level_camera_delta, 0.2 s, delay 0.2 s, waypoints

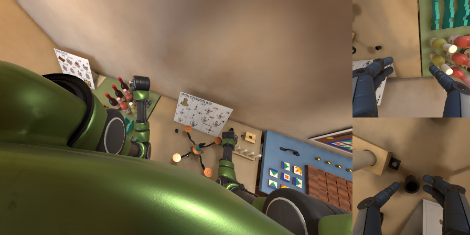R 401 992 218, -8 100 -1, -99 -8 -13, 48, tips 0 -33 146, 12 32 146, -12 32 146. L -227 686 433, 3 100 -2, -82 4 57, 75, tips 0 47 145, 12 -45 147, -12 -45 147. Base. Camera 1828, 0 91 42, 100 0 0

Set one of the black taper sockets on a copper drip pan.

R500499500500501499490t500505500i500495500m500495500 L500499500500501500501t500500500i500500500m500500500 B500500500
